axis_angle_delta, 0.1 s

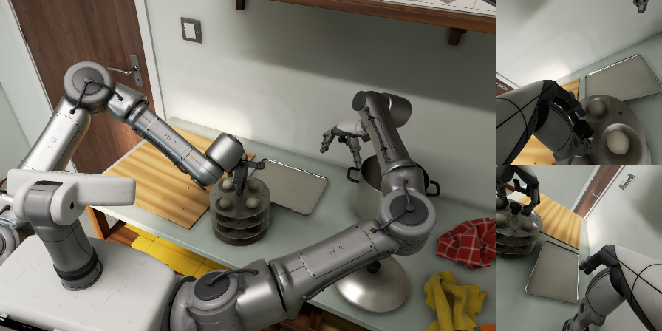R 702 -410 1048, 0 0 -100, 52 85 0, 104, tips 9 -10 133, 25 113 135, 7 113 135, -11 44 71. L 561 -132 993, -1 -1 -100, -98 -17 1, 37, tips 14 -24 134, 26 -77 135, 7 -78 135, -11 -44 72. Base. Camera -237 -385 1768, 74 21 -64, 27 -96 -1

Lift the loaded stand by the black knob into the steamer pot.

right position: 0.0 0.0 0.0; thumb: 0.0 0.1 0.0; index: 0.0 0.0 0.0; middle: 0.0 0.0 0.0; ring: 0.0 0.0 0.0
left position: 0.0 0.0 -0.1; rotation: 0.02 0.01 1.00 27.0; gripper: 3.7; thumb: 0.0 0.0 0.0; middle: -0.1 0.0 0.0; ring: 0.0 0.1 -0.1
base: 0.0 0.0 0.0
